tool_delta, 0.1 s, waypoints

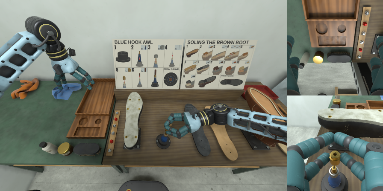R 105 456 220, -94 31 -11, -12 0 99, 0, tips 19 -8 128, 19 5 127, -19 14 130, -19 -15 130. L -304 337 371, 0 100 0, 100 0 -2, 112, tips 19 66 131, 19 -66 131, -19 -66 131, -19 66 131. Base. Camera 624, 0 74 67, 100 0 0

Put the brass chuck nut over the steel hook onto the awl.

R480498505500501500508t500496502i500504502m500495498r500506498 L500500500 B500500500
